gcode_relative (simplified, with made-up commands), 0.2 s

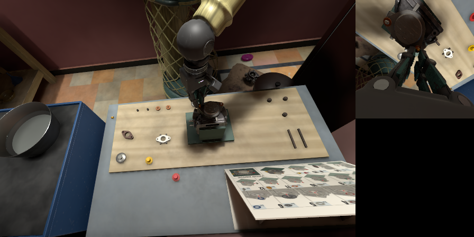R 566 -580 181, 0 0 -100, -33 -94 0, 10. Camera 785 -843 670, -39 29 -87, 74 67 -10

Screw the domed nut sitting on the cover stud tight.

G91 G1 X0.2 Y2.7 Z0.0 A-0.1 B0.1 C-5.7 S7.5
